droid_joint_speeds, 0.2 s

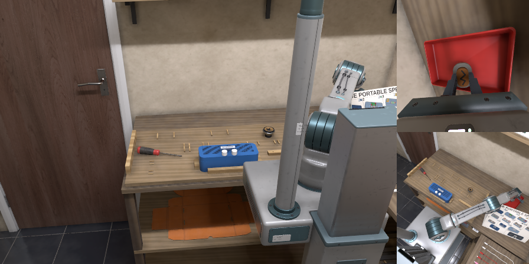R joints 35 76 13 42 -16 39 -101, 744 -399 51, 34 -19 -92, -91 19 -38, 27. Torso joints 580. Base. Camera -759 424 820, 87 -5 -49, -7 -100 -2

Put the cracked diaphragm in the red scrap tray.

[-0.01, 0.12, -0.01, -0.07, -0.01, -0.05, 0.00, 1.00, 0.000, 0.000, 0.000, 0.00]
